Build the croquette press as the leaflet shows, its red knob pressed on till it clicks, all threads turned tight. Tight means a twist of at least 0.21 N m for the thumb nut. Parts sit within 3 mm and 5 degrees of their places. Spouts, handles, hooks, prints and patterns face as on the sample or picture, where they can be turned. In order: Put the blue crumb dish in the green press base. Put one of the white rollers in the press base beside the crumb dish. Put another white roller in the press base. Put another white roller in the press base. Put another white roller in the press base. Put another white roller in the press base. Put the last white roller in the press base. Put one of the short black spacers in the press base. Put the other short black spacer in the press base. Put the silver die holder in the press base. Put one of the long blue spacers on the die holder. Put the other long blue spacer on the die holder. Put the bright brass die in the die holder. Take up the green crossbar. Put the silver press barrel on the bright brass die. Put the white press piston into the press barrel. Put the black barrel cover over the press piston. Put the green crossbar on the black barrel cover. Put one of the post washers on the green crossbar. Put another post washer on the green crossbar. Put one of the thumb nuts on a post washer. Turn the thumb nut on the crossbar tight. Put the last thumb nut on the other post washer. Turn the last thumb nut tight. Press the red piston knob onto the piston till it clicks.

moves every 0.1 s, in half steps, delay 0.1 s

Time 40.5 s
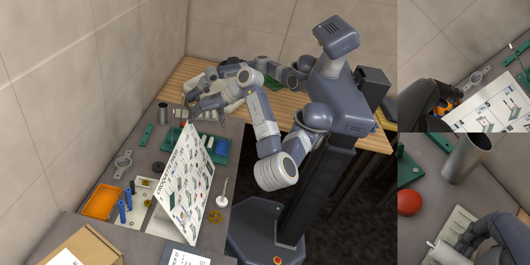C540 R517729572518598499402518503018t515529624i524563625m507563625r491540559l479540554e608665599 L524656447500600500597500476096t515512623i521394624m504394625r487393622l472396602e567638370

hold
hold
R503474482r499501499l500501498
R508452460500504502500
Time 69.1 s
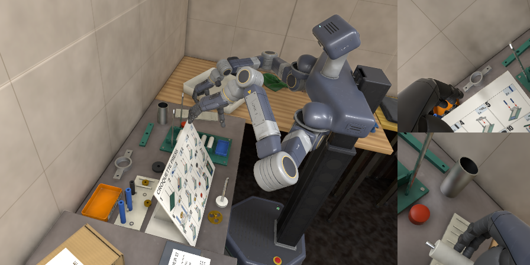C540 R521711563509600499401509509019t515529624i524563625m507563625r490543556l478542551e612658601 L524656447500600500597500476096t515512623i521394624m504394625r487393622l472396602e567638370

R412468463500506500500e408482459
R414470459500506502500e409482451
R415474455500504502500e415486445
R415476451500504502500e416482436
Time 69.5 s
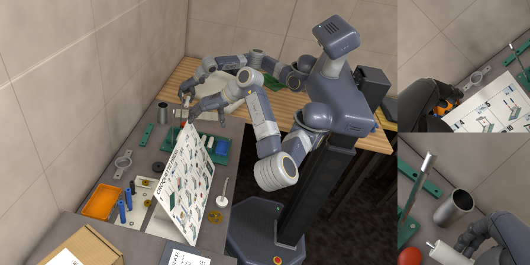C540 R501705554509600498401509513019t515529624i524563625m507563625r490543556l478542551e592654591 L524656447500600500597500476096t515512623i521394624m504394625r487393622l472396602e567638370

R421480444500506502500
R428480436500506502500
R448478423500506502500
R469478412500506502500e448482431
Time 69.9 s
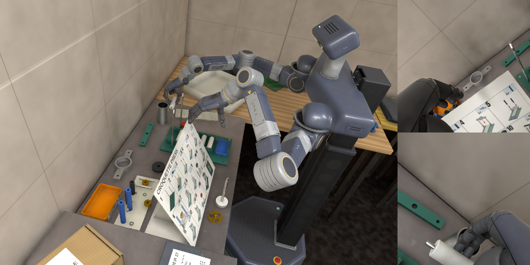C540 R485700536509600497402509517019t515529624i524563625m507563625r490543556l478542551e576651575 L524656446500600500597500476096t515512623i521394624m504394625r487393622l472396602e567638370

R499480408500504502500
R523490411500504500500
R530528426500506500500t501516495m499493498
R527566446500506500500e491528480
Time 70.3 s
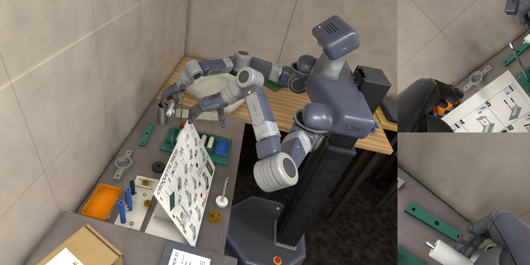C540 R487701520508600498403509521019t515529624i524563625m506563625r490543556l478542551e571650566 L524656446500600500597500476096t515512623i521394624m504394625r487393622l472396602e567638370

R518590469500506500500e493538482
R511596483e497544486
R506586494498502500500e499540490
R504566498e502536492
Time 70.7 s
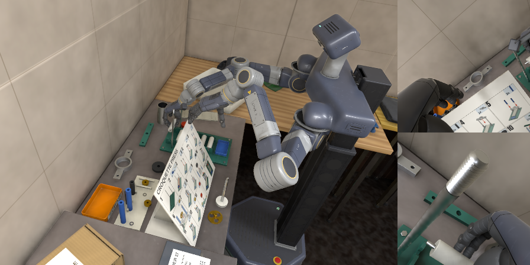C540 R490721515509600497403509524019t515529624i524563626m506563626r490543556l478542551e570658563 L524656446500600500597500476096t515512623i521394624m504394625r487393622l472396602e567638370

R504532500500500502500
R504508502
hold
R502498502
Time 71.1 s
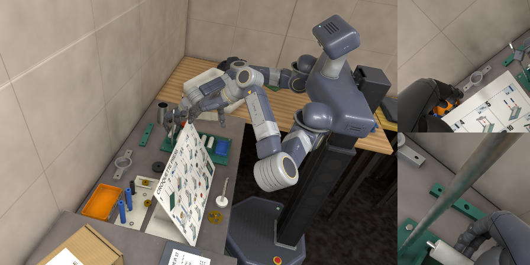C540 R490725515508600497403508524019t515529624i524563626m506563626r490543556l478542551e570661563 L524656446500600500597500476096t515512623i521394624m504394625r487393622l472396602e567638370

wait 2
R502508500502500500500
R502518500504502500500
R502518500
R502514500
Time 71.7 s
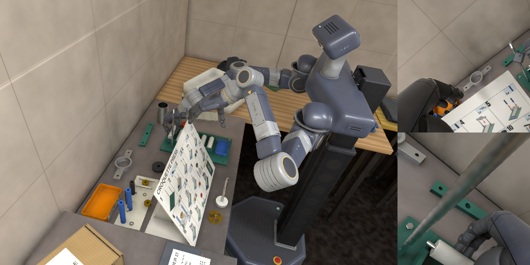C540 R490728515508600499403508525019t515529624i524563626m506563626r490543556l478542551e570662562 L524656446500600500597500476096t515512623i521394624m504394625r487393622l472396602e567638370

R502514502
R502514502
hold
R502500500500500500500
